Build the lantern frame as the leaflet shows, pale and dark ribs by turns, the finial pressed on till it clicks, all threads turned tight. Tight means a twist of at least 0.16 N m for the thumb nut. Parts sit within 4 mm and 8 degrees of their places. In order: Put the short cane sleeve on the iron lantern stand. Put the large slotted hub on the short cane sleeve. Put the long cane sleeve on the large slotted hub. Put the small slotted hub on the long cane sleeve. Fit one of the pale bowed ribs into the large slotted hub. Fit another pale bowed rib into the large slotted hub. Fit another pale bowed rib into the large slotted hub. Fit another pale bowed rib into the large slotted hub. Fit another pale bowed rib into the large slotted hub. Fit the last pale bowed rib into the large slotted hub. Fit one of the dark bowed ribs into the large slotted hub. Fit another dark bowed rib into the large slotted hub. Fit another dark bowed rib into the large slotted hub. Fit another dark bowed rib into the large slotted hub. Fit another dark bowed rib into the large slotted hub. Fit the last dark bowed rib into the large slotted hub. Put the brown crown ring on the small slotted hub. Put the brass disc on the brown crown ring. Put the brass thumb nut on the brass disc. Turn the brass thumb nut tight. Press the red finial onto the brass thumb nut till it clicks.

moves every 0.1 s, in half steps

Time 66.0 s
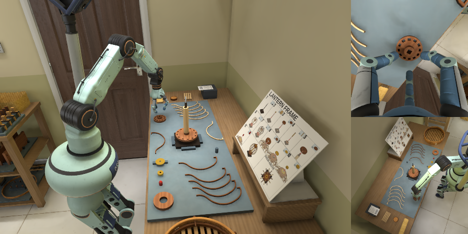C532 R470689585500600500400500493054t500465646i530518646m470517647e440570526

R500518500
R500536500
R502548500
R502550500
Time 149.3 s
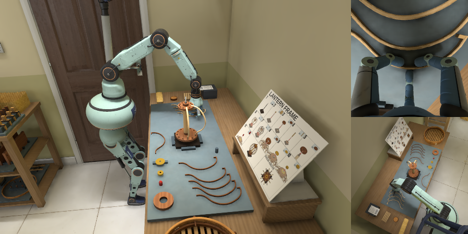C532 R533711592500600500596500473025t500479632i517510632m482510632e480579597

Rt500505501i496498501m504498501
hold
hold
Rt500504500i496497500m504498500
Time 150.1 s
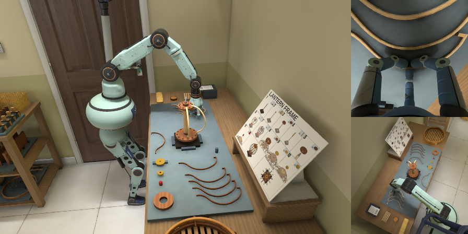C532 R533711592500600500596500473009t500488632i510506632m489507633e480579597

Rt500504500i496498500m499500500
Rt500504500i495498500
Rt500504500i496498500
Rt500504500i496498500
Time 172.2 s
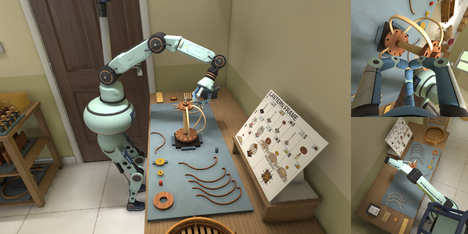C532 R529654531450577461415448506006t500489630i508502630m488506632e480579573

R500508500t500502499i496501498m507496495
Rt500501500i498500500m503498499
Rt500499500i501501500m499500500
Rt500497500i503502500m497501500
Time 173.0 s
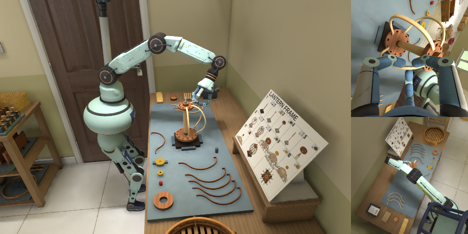C532 R529655531450577461415448506020t500482631i515507631m483509632e480579573

Rt500499501i502502501
Ri501501501
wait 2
R511486507
R522472516
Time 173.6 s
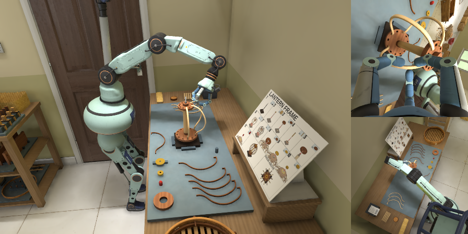C532 R530654531450577461415448506023t500481632i517509632m483510632e480580573

R526458519
R524450516
R515450508
R504460504
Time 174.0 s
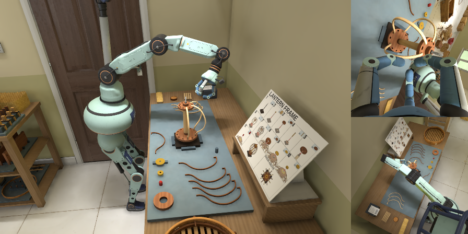C532 R535644535450578461415448506023t500481632i517509632m483510632e482582574

R500474502
R500488500
hold
hold
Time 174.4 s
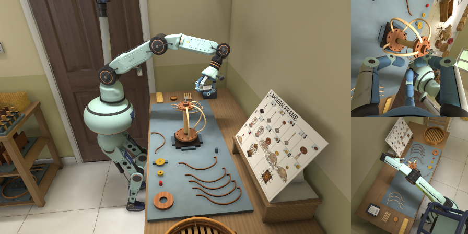C532 R535640535450577461415448506023t500481632i517509632m483510632e481581575

hold
B500503500
B500509500
B500517500
B501524500
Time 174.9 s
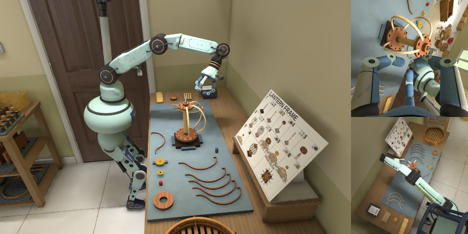C532 R535640538450578462415448506023t500481632i517509632m483510632e481581578

B501527500
B501526500
B500520500
B500511500
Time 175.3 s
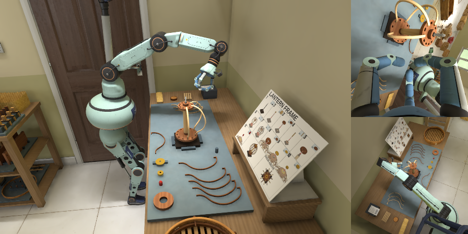C532 R534640550450577461415448506023t500481632i517509632m483510632e481581589

hold
hold
hold
hold
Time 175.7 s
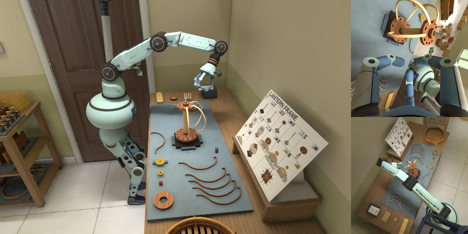C532 R534640549450577461415448506023t500481632i517509632m483510632e481581590

hold
hold
hold
R499508506508488503500t500498500i501501500m499501500
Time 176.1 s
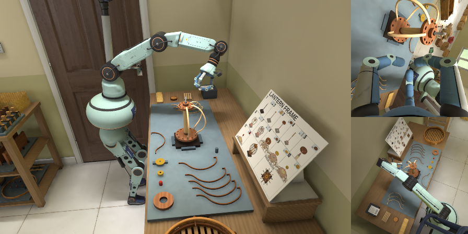C532 R534640550450577461415448506023t500481632i517509632m483510632e481581590

R498518516517476506500
R499526524525466509500
R497534530531456511500
R497538532533450511500
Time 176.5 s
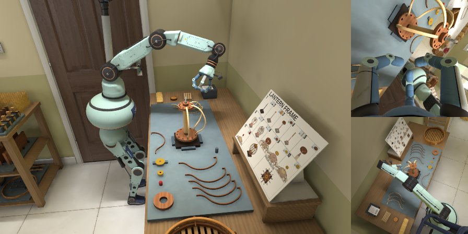C532 R534645554453580463419444481026t500479632i518510632m482510632e479577592

R496538535533450511500
R496540537535446510500
R496540537535446508500
R496542537535446506500
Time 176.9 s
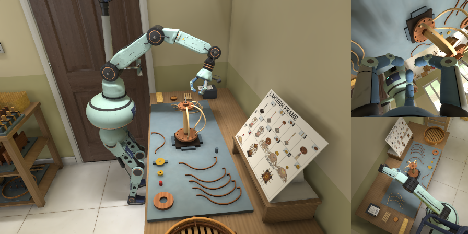C532 R533655563461586467444450434026t500479632i518510632m482510632e476572594

R496542537533446505500
R496542539533446505500
R496544539532444503500
R494546539530444503500
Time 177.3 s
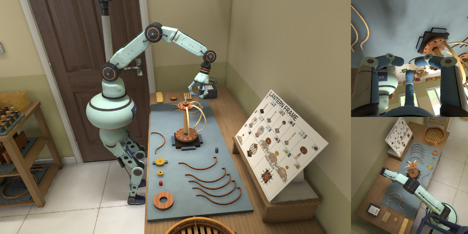C532 R532665571470592474479467408026t500479632i518510632m482511632e473569596

R494544539528444501500
R496544541528442499500
R494546541528442499500
R494548541526442497500
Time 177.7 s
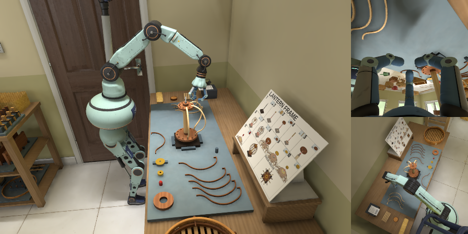C532 R531675580478596483522487403026t500479632i518510632m482511632e472567598

R496548541524440495500
R494548543521440494500
R494548543521440494500
R494548543519440492500
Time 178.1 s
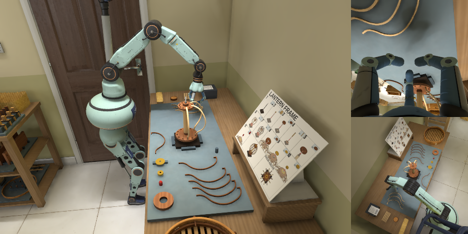C532 R530685590488599491562501421026t500479632i518510632m482511632e472567600

R496550543515438490500
R494548543513438491500
R494548541511442491500
R495538533509454491500
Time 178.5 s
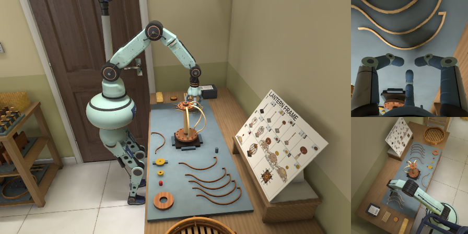C532 R529696599497600498590502457026t500479632i518510632m482511632e473568602

R496526523505468493500
R499514512504482496500
R499506506
R500502502500498500500
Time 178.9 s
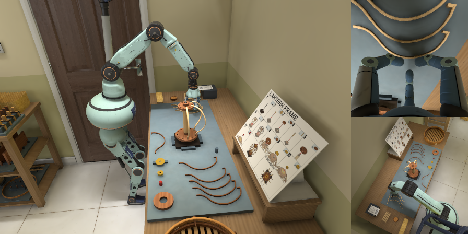C532 R529700602500600500596500472026t500479632i518510632m482511632e474569603

hold
hold
R500516498
R498534498
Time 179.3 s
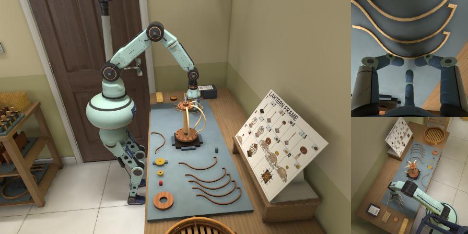C532 R529701602500600500596500472026t500479632i518510632m482511632e475570603

R498540500502498500500
R500536500
R498532500
R498526500
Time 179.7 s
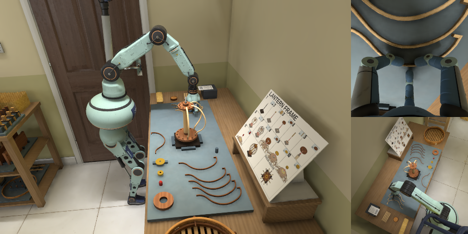C532 R529709602500600501596500473026t500479632i518510632m482511632e478575603

R500514500
R500504500
Rt500505500i496498500m504498500
hold
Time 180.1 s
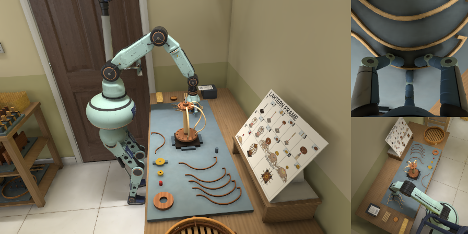C532 R529711602500600501596500473024t500480632i517510632m482510632e479576603

hold
Rt500504501i496498501m504498501
Ri496498501m503498501
Rt500503500i496498500m504498500
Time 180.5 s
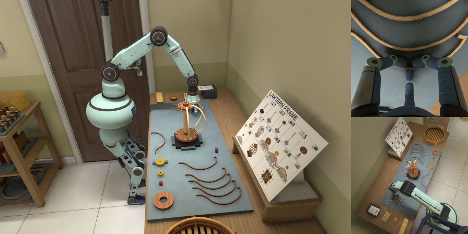C532 R529711602500600501596500473013t500486633i512507633m487508633e479576603

Rt500504500i496497500m504497500
Rt500504500i496497500m502499500
Rt500504500i496497500m499500500
Rt500505500i495498500
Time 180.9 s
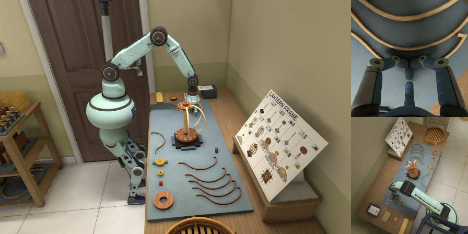C532 R529711602501600501596500473006t500490633i509504633m489507633e479576603

Rt500505500i495498500
Rt500505500
Rt500501499i498499498m503499499
Rt500503497i494497495m507496496
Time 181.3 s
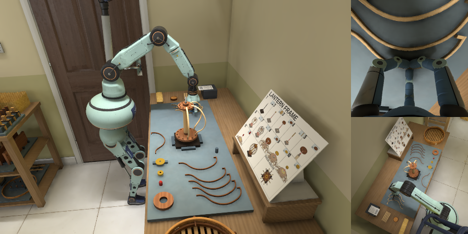C532 R529711603500600501596500473004t500493633i507504633m487507633e479576603

Rt500505495i491495492m510494493
Rt500506495
Ri490495493m509495494
hold
hold
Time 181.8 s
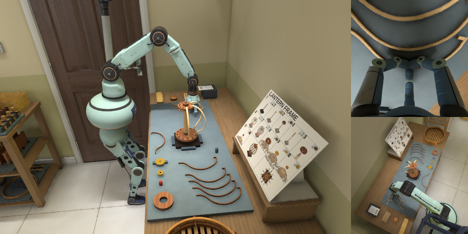C532 R529711602500600501596500473002t500493632i506503632m488506632e479576603

R500488500
R500474498
R498454496
R493438493500504500500
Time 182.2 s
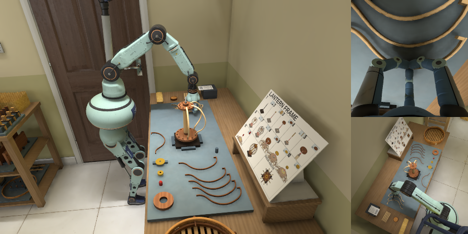C532 R528706602500600501596500473002t500493632i506503632m488506632e476572603

R476428478500514500500
R456426460500522502500
R442428450500528500500
R438430444498532500500
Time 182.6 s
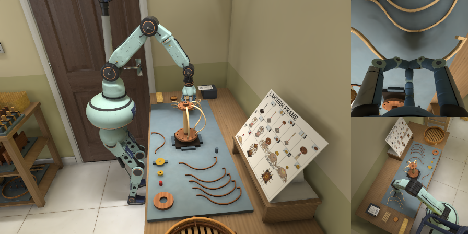C532 R520690595501600501591499459002t500493632i506503632m488506632e465559599

R438430442498534498500
R438430444500534498500
R438430444500536496500
R438430444497536494500
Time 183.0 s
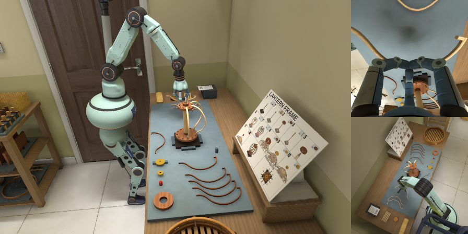C532 R507674582504600500578497437002t500493632i506503632m488506632e448546595

R438430444497536492500
R436428444497538490500
R438432442497540490500
R441434438495542488500
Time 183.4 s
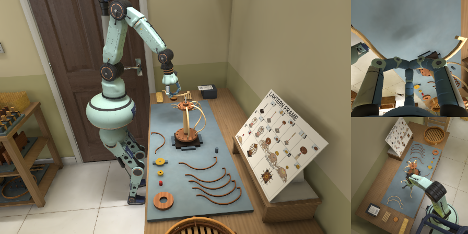C532 R494659570512599496557490418002t500493632i506503632m488506632e428537596

R440446432495544490500
R438456424497546492500
R437470418497550494500
R439482414498552496500
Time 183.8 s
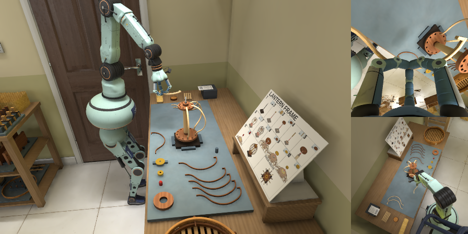C532 R482650556516598491529486405002t500493632i506503632m488506632e415533600

R442492410500550498500
R448502405500550500500
R453516402502550502500
R460530404504548504500
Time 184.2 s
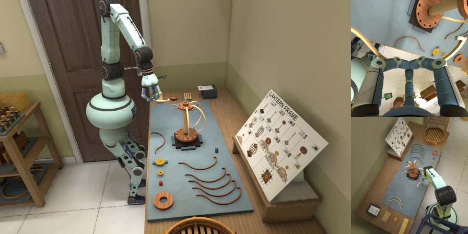C532 R469649534513598486488487402002t500493632i506503632m488506632e416534595

R468548407509544505500
R475564414511538507500
R483576419511534507500
R490582425509532507500
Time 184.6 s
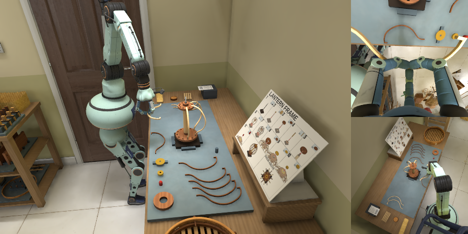C532 R463662515505599492460494409002t500493632i506503632m488506632e427540576

R492586426509530505500
R494586426509528505500
R494584426506528503500
R494584426504528502500
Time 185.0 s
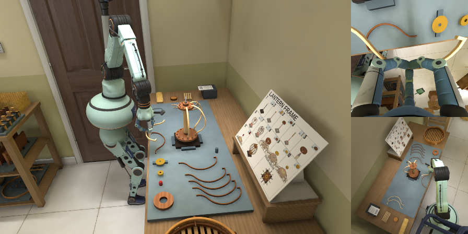C532 R462678502500600498443498418002t500493632i506503632m488506632e435554555

R494584428502526500500
R492586428502526500500
R495584430500524500500
R495576434498522500500
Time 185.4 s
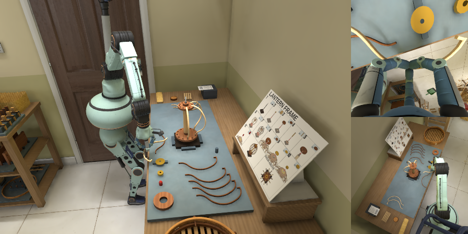C532 R460698485500600501427500432002t500493632i506503632m488506632e438570539

R495560450498518498500
R497540468498512498500
R498522482
R499512492
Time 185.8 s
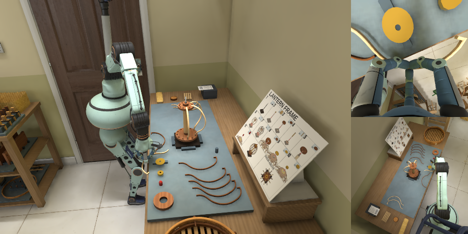C532 R459707477500600501420500439002t500493632i506503632m488506632e438580532

hold
hold
hold
R502508500497498494500
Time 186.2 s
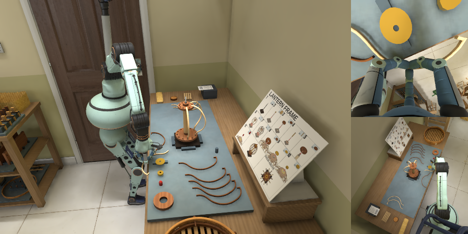C532 R459708477501600500421500439002t500493632i506503632m488506632e438580532

R500514498497494490500
R498516498497496492500
R498516500
R500510500
